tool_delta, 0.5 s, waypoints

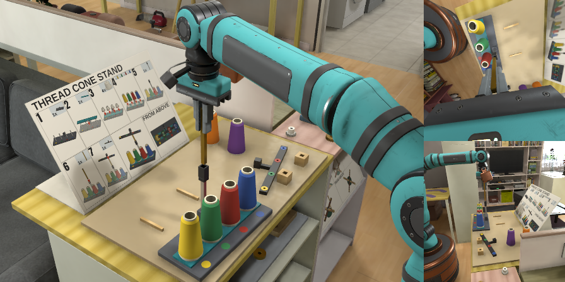R -16 521 890, 0 100 0, -78 0 62, 9. Camera 820, 0 53 85, 100 0 0

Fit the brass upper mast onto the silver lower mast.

R500500528499499500491
